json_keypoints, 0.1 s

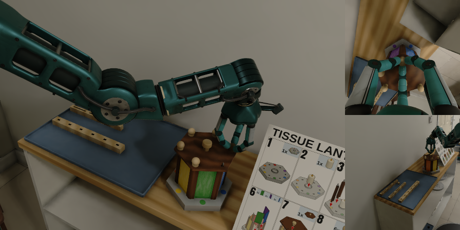R 256 -555 175, 0 -1 -100, -89 46 -1, 11, tips 0 -14 151, 12 7 152, -12 7 151. Base. Camera -337 -365 668, 82 -3 -57, 2 -100 8
{"arm": {"points": [255.5, -553.8, 295.2, 269.8, -561.7, 175.3, 242.0, -547.4, 175.1], "thumb": [0.0, -14.0, 151.1], "index": [12.2, 7.0, 151.8], "middle": [-12.0, 6.9, 151.5]}, "base": [0.0, 0.0, 0.000]}

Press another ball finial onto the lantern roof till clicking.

{"arm": {"points": [255.6, -553.6, 292.6, 269.9, -560.9, 172.6, 241.8, -546.4, 172.6], "thumb": [0.0, -14.6, 150.9], "index": [13.2, 7.1, 151.8], "middle": [-13.0, 6.9, 151.5]}}
